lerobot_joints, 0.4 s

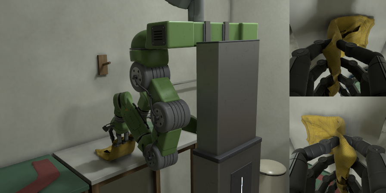R joints -47 -22 49 101 117 130 -8, 405 56 113, 46 11 -88, -89 1 -46, 0, tips 19 -3 140, 18 12 146, -18 10 144, -18 -7 143. L joints -6 -42 50 119 47 -123 -131, 406 144 113, 46 -12 -88, 89 -1 46, 0, tips 19 4 141, 18 -11 146, -18 -9 143, -18 8 143. Torso joints 679. Base. Camera -649 823 579, 76 -62 -20, -64 -77 -4
{"right_j1.pos": -47.2, "right_j2.pos": -22.1, "right_j3.pos": 49.4, "right_j4.pos": 100.6, "right_j5.pos": 117.1, "right_j6.pos": 130.3, "right_j7.pos": -7.7, "right_grip.pos": 0, "right_thumb_x.pos": 18.7, "right_thumb_y.pos": -2.8, "right_thumb_z.pos": 140.2, "right_index_x.pos": 18.4, "right_index_y.pos": 12.1, "right_index_z.pos": 145.7, "right_middle_x.pos": -18.4, "right_middle_y.pos": 9.8, "right_middle_z.pos": 144.4, "right_ring_x.pos": -18.4, "right_ring_y.pos": -7.3, "right_ring_z.pos": 142.9, "left_j1.pos": -6.3, "left_j2.pos": -41.9, "left_j3.pos": 50.0, "left_j4.pos": 119.3, "left_j5.pos": 46.9, "left_j6.pos": -123.3, "left_j7.pos": -131.4, "left_grip.pos": 0, "left_thumb_x.pos": 18.8, "left_thumb_y.pos": 4.2, "left_thumb_z.pos": 141.4, "left_index_x.pos": 18.4, "left_index_y.pos": -11.1, "left_index_z.pos": 146.2, "left_middle_x.pos": -18.4, "left_middle_y.pos": -8.9, "left_middle_z.pos": 143.4, "left_ring_x.pos": -18.4, "left_ring_y.pos": 7.7, "left_ring_z.pos": 143.0, "t1.pos": 679.2, "forward.pos": 0.0, "left.pos": 0.0, "turn_left.pos": 0.0}

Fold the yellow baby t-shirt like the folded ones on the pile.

{"right_j1.pos": -39.3, "right_j2.pos": -14.4, "right_j3.pos": 59.9, "right_j4.pos": 84.7, "right_j5.pos": 114.3, "right_j6.pos": 145.4, "right_j7.pos": -22.7, "right_grip.pos": 0, "right_thumb_x.pos": 18.7, "right_thumb_y.pos": 14.8, "right_thumb_z.pos": 129.6, "right_index_x.pos": 18.4, "right_index_y.pos": -26.6, "right_index_z.pos": 118.1, "right_middle_x.pos": -18.4, "right_middle_y.pos": -26.8, "right_middle_z.pos": 118.8, "right_ring_x.pos": -18.4, "right_ring_y.pos": 26.8, "right_ring_z.pos": 119.5, "left_j1.pos": -4.6, "left_j2.pos": -35.7, "left_j3.pos": 69.6, "left_j4.pos": 96.5, "left_j5.pos": 62.7, "left_j6.pos": -143.7, "left_j7.pos": -117.8, "left_grip.pos": 0, "left_thumb_x.pos": 18.3, "left_thumb_y.pos": -14.9, "left_thumb_z.pos": 130.0, "left_index_x.pos": 18.4, "left_index_y.pos": 29.9, "left_index_z.pos": 116.9, "left_middle_x.pos": -18.4, "left_middle_y.pos": 25.9, "left_middle_z.pos": 119.7, "left_ring_x.pos": -18.4, "left_ring_y.pos": -26.3, "left_ring_z.pos": 119.7, "t1.pos": 679.3, "forward.pos": 0.0, "left.pos": 0.0, "turn_left.pos": 0.0}
